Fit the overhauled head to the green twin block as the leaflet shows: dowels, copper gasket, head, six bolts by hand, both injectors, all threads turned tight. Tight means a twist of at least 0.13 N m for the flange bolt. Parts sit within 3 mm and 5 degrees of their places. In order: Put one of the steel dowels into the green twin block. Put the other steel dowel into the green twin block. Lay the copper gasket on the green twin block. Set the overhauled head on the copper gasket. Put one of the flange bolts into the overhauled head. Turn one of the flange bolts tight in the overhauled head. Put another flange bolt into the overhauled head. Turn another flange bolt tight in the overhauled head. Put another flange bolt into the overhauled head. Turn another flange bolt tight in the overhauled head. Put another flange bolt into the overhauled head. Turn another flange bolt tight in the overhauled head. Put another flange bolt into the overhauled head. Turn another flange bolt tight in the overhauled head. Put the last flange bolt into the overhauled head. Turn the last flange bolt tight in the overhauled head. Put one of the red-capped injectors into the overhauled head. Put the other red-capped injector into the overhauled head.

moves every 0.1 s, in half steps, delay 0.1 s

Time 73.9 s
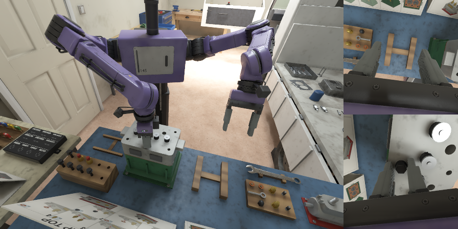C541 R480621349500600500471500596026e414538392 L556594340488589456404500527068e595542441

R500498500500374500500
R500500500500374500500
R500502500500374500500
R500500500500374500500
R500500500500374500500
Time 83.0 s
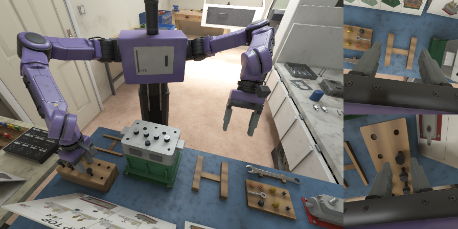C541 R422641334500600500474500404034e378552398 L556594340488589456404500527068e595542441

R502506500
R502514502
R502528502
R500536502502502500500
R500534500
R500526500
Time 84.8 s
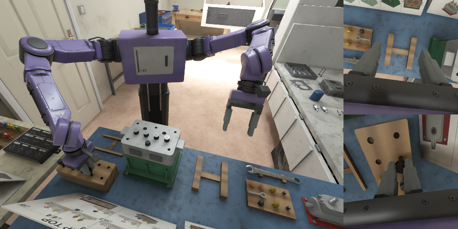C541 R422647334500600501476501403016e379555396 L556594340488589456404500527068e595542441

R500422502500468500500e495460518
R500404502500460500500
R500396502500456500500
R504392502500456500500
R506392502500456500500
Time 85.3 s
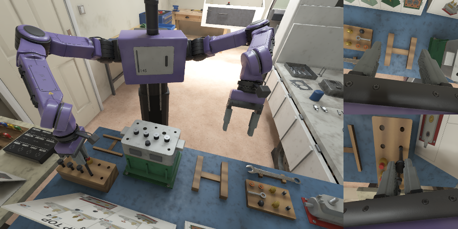C541 R422626335500600500506500400016e377546401 L556594340488589456404500527068e595542441

R512390507500456500500
R516388509502454500500
R521388513502454502500
R525392515500456502500
R533406519500456500500
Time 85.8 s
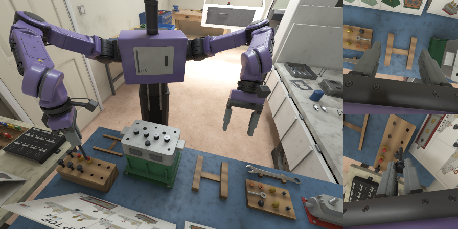C541 R426601337500600500540500408016e379536406 L556594340488589456404500527068e595542441

R545422526500456500500
R561444535502456500500
R574464543500456500500
R586482550500456500500
R594494556500456500500
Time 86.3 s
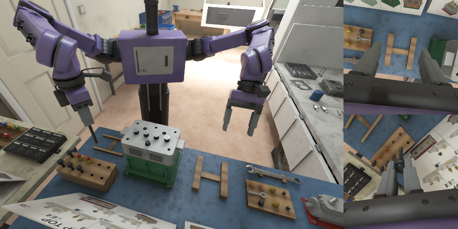C541 R440588345500600500570500428016e384530407 L556594340488589456404500527068e595542441

R598500558502456500500
R598502558500456500500
R600500558500456500500
R600500558500456498500
R600500558502456498500
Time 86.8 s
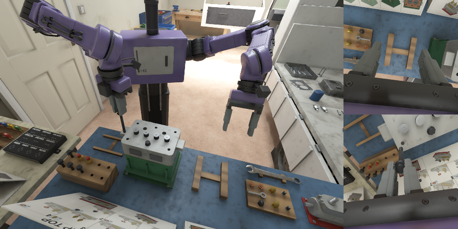C541 R463588358499600500590501457016e394527404 L556594340488589456404500527068e595542441

R598502558500456498500
R596502556500456500500e562488491
R588502552500460500500e560490493
R570500541500470498500e550494494
R547498526500480498500
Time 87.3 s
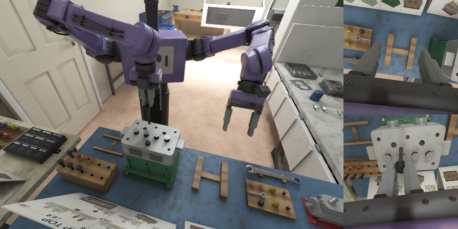C541 R484589370499600500599501488016e407525402 L556594340488589456404500527068e595542441

R523498513
hold
R500500502500498500500
hold
R500500500
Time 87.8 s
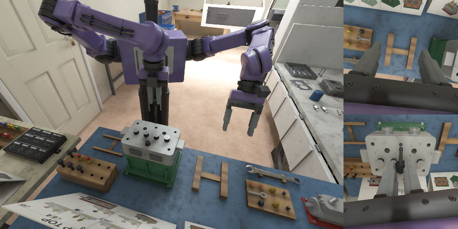C541 R487589372500600500600500493016e409525402 L556594340488589456404500527068e595542441

R500502500
R498512500
R498522502
R498536502
R498542500500500498500
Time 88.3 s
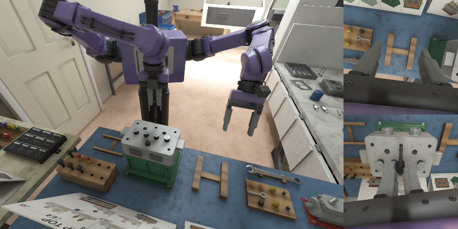C541 R487592372499600500600501493016e409526401 L556594340488589456404500527068e595542441

R498542500
R500538500
R500544500
R500556502
R500570500
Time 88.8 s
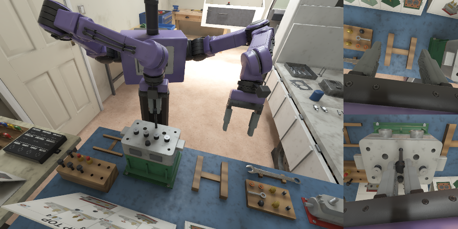C541 R487602372500600500600500493016e409529398 L556594340488589456404500527068e595542441

R500576500
R500574498
R500564498
R500546498
R500532500500508500500
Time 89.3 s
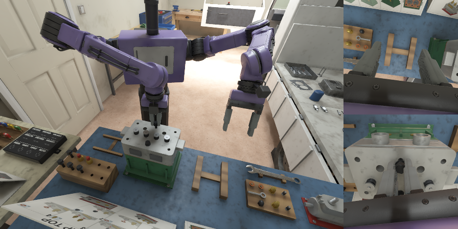C541 R487618372500600500600500493016e410536393 L556594340488589456404500527068e595542441

R500516502500544500500e506498500
R500506500500584500500
R500504500500612500500
R500504500500620500500
R500504500500622500500
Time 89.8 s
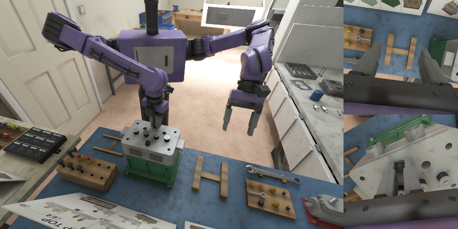C541 R487621372500600500577500437016e411536393 L556594340488589456404500527068e595542441

R500504500500622500500
R500504500500622500500e506490506
R500504500500622500500
R500504500500622500500
R500504500500622500500
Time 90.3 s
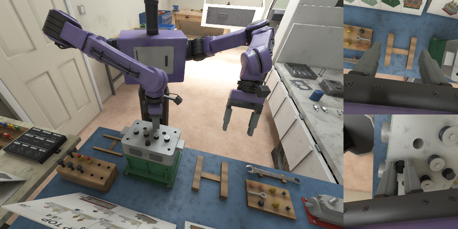C541 R487621372500600500492500400016e412534394 L556594340488589456404500527068e595542441

R500504500500622500500
R500504500500622500500e508486508
R500504500500622500500
R500504500500622500500
R500504500500622500500
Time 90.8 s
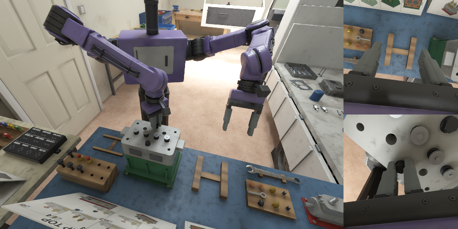C541 R487621372500600500413500450016e414532396 L556594340488589456404500527068e595542441

R500504500500622500500
R500502500500622500500e514484511
R500502500500622500500
R500502500500620500500
R500502500500620500500
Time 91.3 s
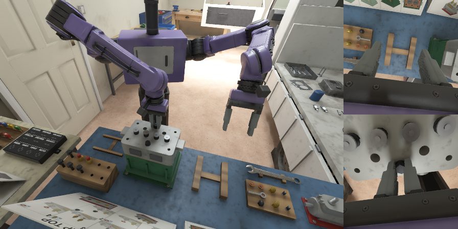C541 R487621372500600500410500543016e416528398 L556594340488589456404500527068e595542441

R500502500500622500500
R500502500500622500500e519482515
R500502500500622500500
R500502500500620500500
R500502500500622500500
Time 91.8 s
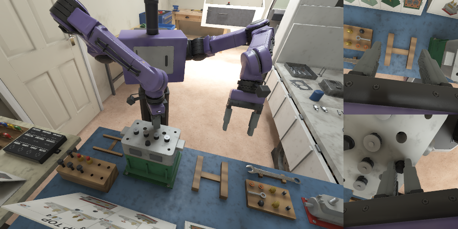C541 R487621372500600500484500599016e420525401 L556594340488589456404500527068e595542441

R500502500500614500500
R500502500500578500500
R500502500500530500510
R500502500500464500500e498504498
R500502500500414500500
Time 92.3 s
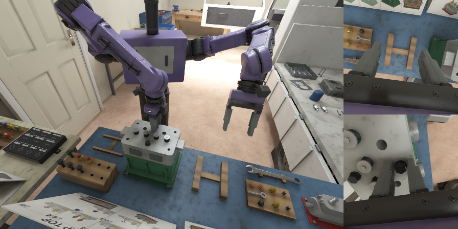C541 R487621372500600500529500596026e422523403 L556594340488589456404500527068e595542441

R500500500500384500500
R500500500500376500500
R498498500500374500500
R500500500500374500500e487514487
R500500500500374500500 L500500500
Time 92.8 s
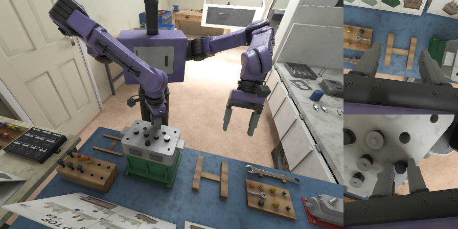C541 R487621371500600500438500578026e417527399 L556594340488589456404500527068e595542441

R500500500500374500500
R500500500500374500500
R500500500500374500500
R500500500500374500500
R500500500500374500500e492510494
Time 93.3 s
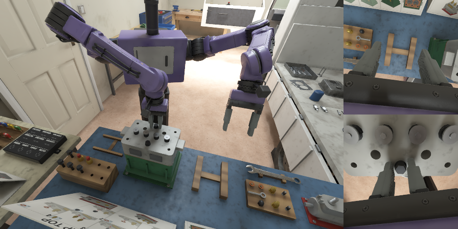C541 R487621371500600500401500489026e415531396 L556594340488589456404500527068e595542441

R500500502500374500500
R500500502500374500500
R500500500500374500500
R500500500500374500500
R500500500500374500500
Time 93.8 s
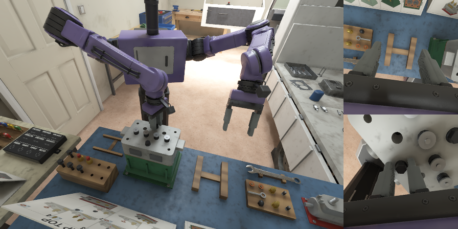C541 R487621372500600500447500415026e413533395 L556594340488589456404500527068e595542441

R500500500500374500500e494506496
R500500500500374500500
R500500500500374500500
R500500500500374500500
R500500500502374500500
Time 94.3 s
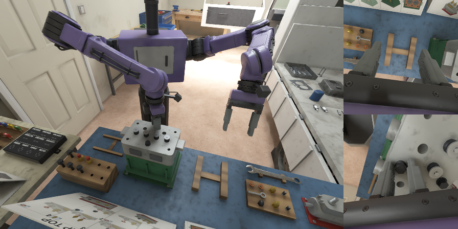C541 R487621372500600500552500415026e411536393 L556594340488589456404500527068e595542441

R498500500500374500500
R498500500500374500500e498504498
R500500502500374500500
R500498502500382500500
R500500500500418500500
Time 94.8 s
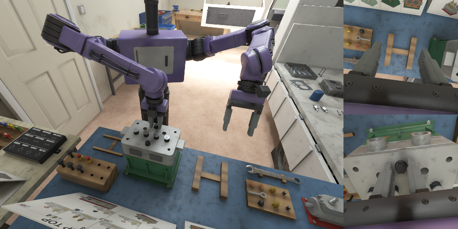C541 R487621372500600500600500498026e410537392 L556594340488589456404500527068e595542441

R500500500
hold
hold
R500498500500546500474
R500498500500590500500
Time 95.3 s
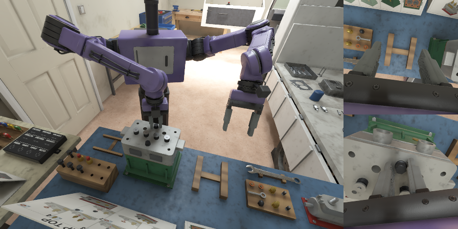C541 R487621372500600500599500514026e410538392 L556594340488589456404500527068e595542441

R500498500500620500500e506490504
R500500500500624500500
R500500500500626500500
R500500500500626500500
R500500500500626500500
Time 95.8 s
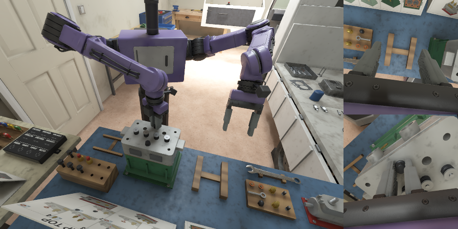C541 R487621372500600500562500422016e411536393 L556594340488589456404500527068e595542441

R500500500500626500500e506490506
R500500500500626500500
R498500500500626500500
R498500500500626500500
R498500500500626500500e508486508
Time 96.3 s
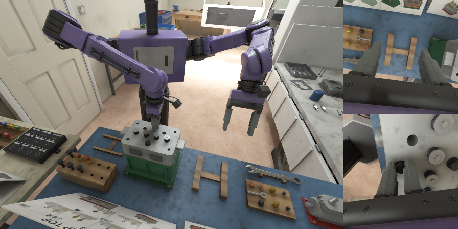C541 R487621372500600500477500403016e412534394 L556594340488589456404500527068e595542441

R498500500500626500500
R500500500500626500500
R500500500500626500500
R500498500500626500500
R500498500500626500500e511484513
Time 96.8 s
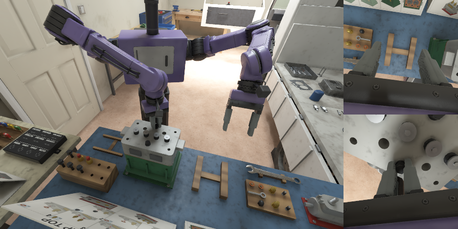C541 R487621371500600500405500467016e414532395 L556594340488589456404500527068e595542441

R500498500500626500500
R500498502500626500500
R500498500500626502500
R500498500500626500500
R500498500500626500500e517480515
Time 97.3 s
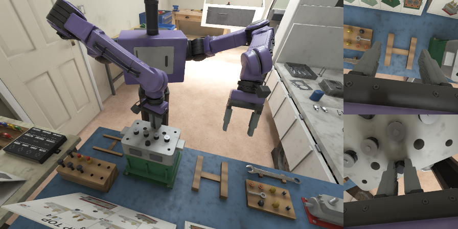C541 R487621372500600500429500570016e417528398 L556594340488589456404500527068e595542441

R500498500500626500500
R500498500500626500500
R500498500500626500500
R500498500500620500500
R500498500500582500500
